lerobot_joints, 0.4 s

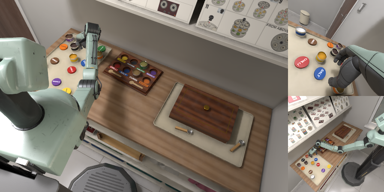R joints -17 47 67 21 -84 -34, 757 306 118, 0 0 -100, 58 81 0, 60, tips 19 17 148, 31 95 150, 8 95 150, -13 49 80. Torso joints 645. Base. Camera -108 -279 1075, 54 10 -83, 26 -96 5
{"j1.pos": -17.4, "j2.pos": 47.4, "j3.pos": 66.7, "j4.pos": 21.4, "j5.pos": -83.7, "j6.pos": -33.5, "grip.pos": 52, "thumb_x.pos": 18.9, "thumb_y.pos": 16.5, "thumb_z.pos": 148.3, "index_x.pos": 30.6, "index_y.pos": 95.4, "index_z.pos": 149.5, "middle_x.pos": 7.7, "middle_y.pos": 95.3, "middle_z.pos": 149.8, "ring_x.pos": -13.4, "ring_y.pos": 48.6, "ring_z.pos": 79.9, "t1.pos": 645.1, "forward.pos": 0.0, "left.pos": 0.0, "turn_left.pos": 0.0}

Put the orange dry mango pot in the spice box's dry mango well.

{"j1.pos": -14.8, "j2.pos": 47.5, "j3.pos": 62.3, "j4.pos": 14.4, "j5.pos": -75.9, "j6.pos": -23.1, "grip.pos": 52, "thumb_x.pos": 19.1, "thumb_y.pos": 16.4, "thumb_z.pos": 148.3, "index_x.pos": 30.6, "index_y.pos": 95.6, "index_z.pos": 149.6, "middle_x.pos": 7.6, "middle_y.pos": 96.2, "middle_z.pos": 149.8, "ring_x.pos": -13.4, "ring_y.pos": 48.6, "ring_z.pos": 79.6, "t1.pos": 645.1, "forward.pos": 0.0, "left.pos": 0.0, "turn_left.pos": 0.0}
